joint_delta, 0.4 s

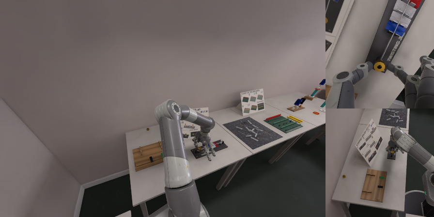R joints 11 54 -56 104 38 64 58, 398 -426 71, 0 0 -100, -97 -23 0, 36, tips 0 -31 176, 30 111 168, 0 29 178, -30 110 169. Torso joints 761. Camera 19 116 850, 75 -38 -55, -45 -89 0

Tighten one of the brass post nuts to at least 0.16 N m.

R573432615499408422115502t500500500i500513490m500501500r500514489
